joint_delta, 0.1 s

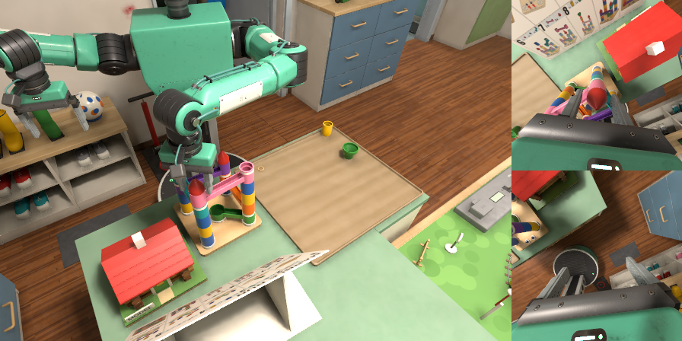R joints 142 66 -120 118 -65 98 -132, 451 -353 1071, 0 0 -100, 0 -100 0, 110. L joints 103 4 -89 58 100 -98 32, 692 -31 1023, 0 1 -100, -39 -92 0, 54. Torso joints 529. Base. Camera 1192 1 1561, -68 15 -71, 23 97 -1

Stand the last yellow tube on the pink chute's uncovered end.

R500500500500500500500500 L518503514498507478499500
